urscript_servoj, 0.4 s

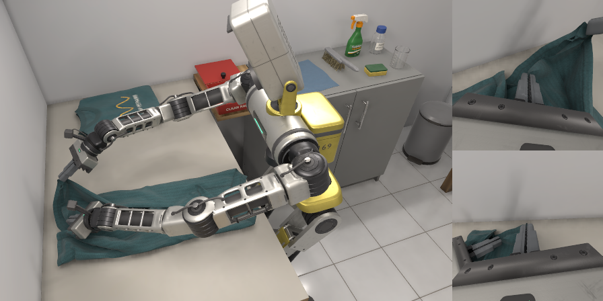R joints 63 20 -50 63 -141 48 17, 730 -135 895, 79 24 -56, 28 -96 0, 2. L joints 74 3 -93 32 -69 17 -28, 723 -17 809, 67 -54 -51, -62 -78 2, 4. Torso joints 328. Base. Camera 415 777 1748, -18 -71 -68, -97 26 -1
servoj([1.1005, 0.3507, -0.8728, 1.0920, -2.4658, 0.8293, 0.3029]) # right
rq_move(251) # right
servoj([1.2862, 0.0537, -1.6280, 0.5643, -1.2107, 0.2940, -0.4922]) # left
rq_move(247) # left
set_torso([0.328])
set_base([0.000, 0.000, 0.0000])

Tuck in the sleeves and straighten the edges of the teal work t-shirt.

servoj([1.1003, 0.3507, -0.8727, 1.0925, -2.4674, 0.8296, 0.3047]) # right
rq_move(253) # right
servoj([1.3081, 0.0160, -1.7582, 0.5283, -1.2720, 0.1825, -0.2797]) # left
rq_move(243) # left
set_base([0.000, 0.000, -0.0005])
